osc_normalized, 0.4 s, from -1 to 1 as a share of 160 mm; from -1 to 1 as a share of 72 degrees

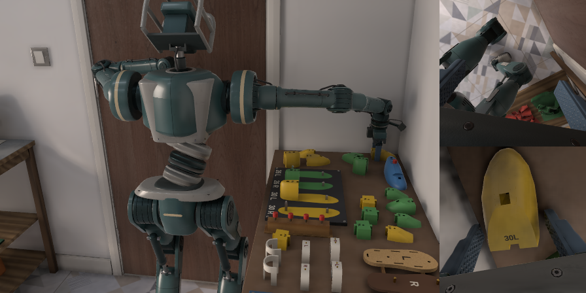R 381 -702 18, 11 1 -99, -99 1 -11, 75. L 250 120 202, 0 -1 -100, 70 -71 1, 110. Base. Camera -1374 -430 716, 91 20 -36, 20 -98 -4

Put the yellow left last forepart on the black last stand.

[-0.002, 0.000, -0.001, 0.000, 0.000, 0.000, 0.15, 0.000, 0.000, 0.000, 0.000, 0.000, 0.000, -1.00, 0.000, 0.000, 0.000]
